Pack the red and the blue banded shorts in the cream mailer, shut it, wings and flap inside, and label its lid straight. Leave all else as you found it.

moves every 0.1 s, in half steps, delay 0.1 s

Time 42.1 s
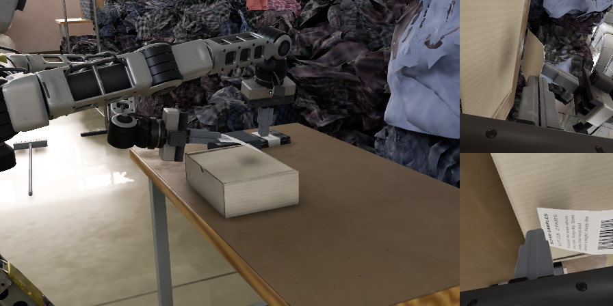C517 R516585570490597524408500461000e465538513 L491585567594518529517402506000e422552617

hold
hold
L500516500
R499504502 L500534500
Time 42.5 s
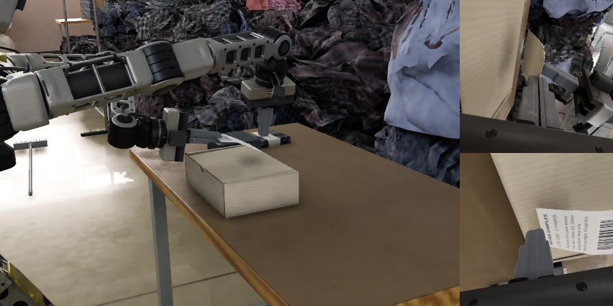C517 R516585570490597524408500462000e465537512 L491586567594517529517402505000e422553616

R488520510 L500542500
R479536516 L500540500
R474542516 L500536500
R477542515 L500528500
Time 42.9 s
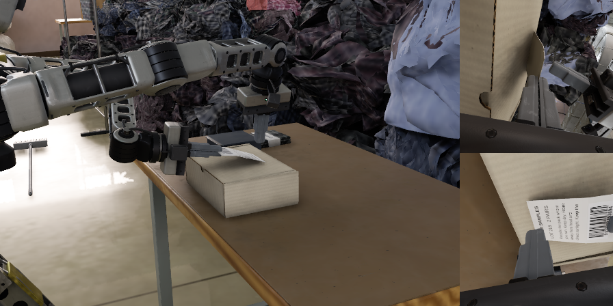C517 R512592573490597524408500461000e468536508 L491595567594517529516402505000e422558615

R486540511 L500518500
R493540505 L500506500
R496538503 L500500500502500501500
R500530500
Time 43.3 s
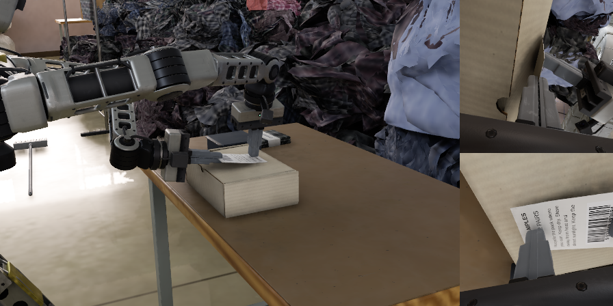C517 R510600574490597524408500462000e468540507 L491597567594517529517402505000e422560615

R500520500
R500520500500500500500 L498502499
hold
hold
